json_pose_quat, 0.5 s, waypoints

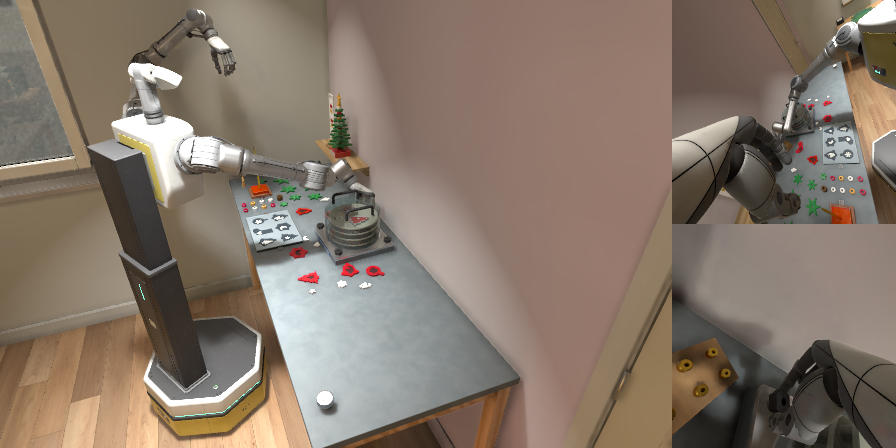R 713 -430 864, -30 -23 -93, 61 -79 0, 15, tips 15 29 134, 18 72 135, 7 49 67, -11 47 60. L 566 276 1438, 1 0 -100, -4 100 0, 38, tips 14 -24 134, 25 -78 136, 7 -78 136, -11 -78 131. Base. Camera -644 -1439 1845, 64 56 -52, 64 -76 -3
{"right": {"position": [0.713, -0.430, 0.864], "rotation": [0.062, 0.929, 0.317, -0.182], "gripper": 0.015, "thumb": [0.015, 0.029, 0.134], "index": [0.018, 0.072, 0.135], "middle": [0.007, 0.049, 0.067], "ring": [-0.011, 0.047, 0.060]}, "left": {"position": [0.566, 0.276, 1.438], "rotation": [0.004, -0.019, 1.000, -0.002], "gripper": 0.038, "thumb": [0.014, -0.024, 0.134], "index": [0.025, -0.078, 0.136], "middle": [0.007, -0.078, 0.136], "ring": [-0.011, -0.078, 0.131]}, "base": [0.000, 0.000, 0.000]}

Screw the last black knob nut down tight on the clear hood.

{"right": {"position": [0.714, -0.418, 0.864], "rotation": [0.062, 0.929, 0.318, -0.182], "gripper": 0.018, "thumb": [0.015, 0.027, 0.134], "index": [0.018, 0.073, 0.135], "middle": [0.007, 0.049, 0.068]}, "left": {"position": [0.567, 0.277, 1.438], "middle": [0.007, -0.077, 0.135]}}
